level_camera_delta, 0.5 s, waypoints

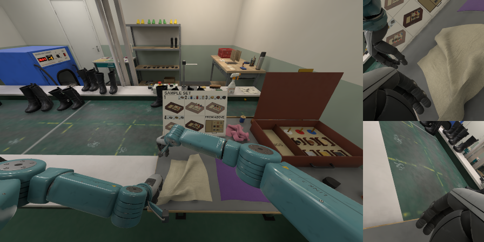R -96 536 425, 1 100 0, -63 0 78, 29, tips 15 25 124, 21 69 126, 4 69 125. L -98 534 213, 0 100 0, -12 0 -99, 29, tips 15 -25 124, 21 -69 125, 4 -69 126. Base. Head 0 37. Camera 580, 0 60 80, 100 0 0

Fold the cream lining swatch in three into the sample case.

R511474501500493501506t500497500i500502500m500502500 L504476498500509499506t500503500i500498500m500497500 B500500500 E500500
